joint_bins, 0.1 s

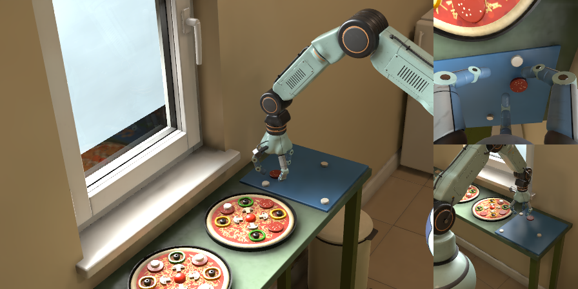R joints 7 46 87 1 39 38, 546 -70 51, 0 0 -100, 70 -72 0, 58, tips 0 -37 138, 32 19 139, -32 18 138. Torso joints 284. Base. Camera -81 1436 1097, 42 -76 -50, -89 -46 -5

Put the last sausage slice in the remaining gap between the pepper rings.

132 133 120 128 131 117 105 128 128 128 128 128 128 128 128 128 128 128 128 128
